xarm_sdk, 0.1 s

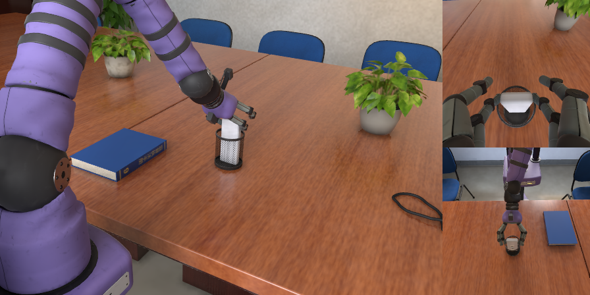R 676 -34 899, 78 -2 -62, -3 -100 0, 78, tips 18 -47 146, 18 47 146, -18 33 150, -18 -33 150. Camera -256 -461 1322, 80 39 -45, 46 -89 5
arm.set_servo_cartesian([675.8, -34.5, 899.2, -180.0, -51.7, -1.8])
arm.set_gripper_position(523)
arm.move_thumb(18.4, -47.0, 146.4)
arm.move_index(18.4, 46.6, 146.5)
arm.move_middle(-18.4, 33.5, 150.4)
arm.move_ring(-18.4, -33.3, 150.4)

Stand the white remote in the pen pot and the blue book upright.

arm.set_servo_cartesian([675.7, -34.3, 898.5, -180.0, -51.6, -1.8])
arm.set_gripper_position(611)
arm.move_thumb(18.4, -56.0, 146.4)
arm.move_index(18.4, 55.6, 146.5)
arm.move_middle(-18.4, 36.5, 150.4)
arm.move_ring(-18.4, -36.3, 150.4)
